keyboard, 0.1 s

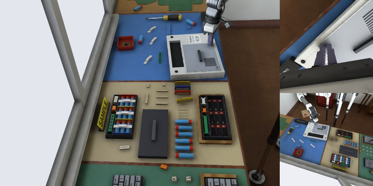R 289 866 1236, -2 100 0, -50 -1 -87, 8. Base. Camera 1679, -5 69 72, 100 8 0

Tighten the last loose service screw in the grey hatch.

> e13 x8
